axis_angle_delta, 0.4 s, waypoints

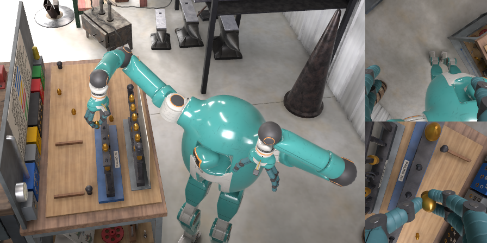R 262 -475 1169, 11 -7 -99, 88 -45 12, 7, tips 0 -12 143, 12 11 145, -12 14 146. L 276 208 1276, 0 0 -100, 0 -100 0, 126, tips 0 75 145, 12 -74 147, -12 -74 147. Base. Camera 1161 296 2446, -62 -27 -73, -45 89 6

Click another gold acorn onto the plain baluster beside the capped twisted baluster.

right position: 0.7 2.9 0.2; rotation: -0.02 -0.03 1.00 4.5; gripper: 0.0; thumb: 0.0 3.5 -2.3; index: 0.0 -3.1 -1.9; middle: 0.0 -3.6 -2.2
left position: 0.0 0.0 0.0
base: 0.0 0.0 0.0
